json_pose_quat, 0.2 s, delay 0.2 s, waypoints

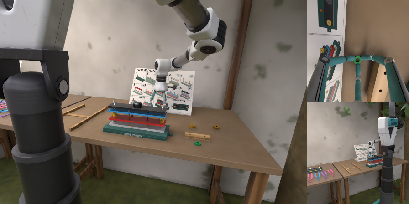R 555 -326 11, 0 0 -100, -81 59 0, 18, tips 0 -16 199, 14 8 199, -13 8 199. Base. Camera -338 -275 351, 96 -1 -29, 0 -100 4
{"arm": {"position": [0.555, -0.326, 0.011], "rotation": [0.001, -0.455, 0.890, 0.000], "gripper": 0.018, "thumb": [0.000, -0.016, 0.199], "index": [0.014, 0.008, 0.199], "middle": [-0.013, 0.008, 0.199]}, "base": [0.000, 0.000, 0.000]}

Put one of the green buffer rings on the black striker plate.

{"arm": {"position": [0.553, -0.322, 0.033], "gripper": 0.004, "thumb": [0.000, -0.007, 0.195], "index": [0.004, 0.001, 0.195], "middle": [-0.004, 0.002, 0.195]}, "base": [0.000, 0.000, -0.001]}
